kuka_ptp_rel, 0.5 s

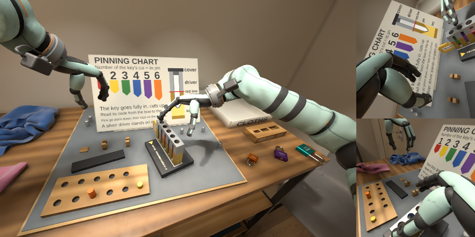R joints 90 75 -51 99 149 -66 34, 541 -111 151, -42 58 -70, 78 62 4, 81, tips 12 -10 103, 17 89 104, 3 88 106. L joints 111 57 -52 91 116 -97 46, 608 85 196, 7 4 -100, -73 68 -2, 36, tips 13 -15 105, 18 -64 105, 3 -64 106. Torso joints 109. Base. Head -16 17. Camera 258 -26 373, 78 -26 -57, -26 -96 9

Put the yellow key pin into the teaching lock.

R: PTP_REL {A1 3.70, A2 0.75, A3 -3.25, A4 3.23, A5 -3.82, A6 1.79, A7 2.47}
R: GRIP(59.2)
R: SET_thumb({thumb_x 0.0, thumb_y 17.8, thumb_z 1.8})
R: SET_index({index_x -0.1, index_y -12.3, index_z 1.2})
R: SET_middle({middle_x -0.1, middle_y -12.5, middle_z -0.4})
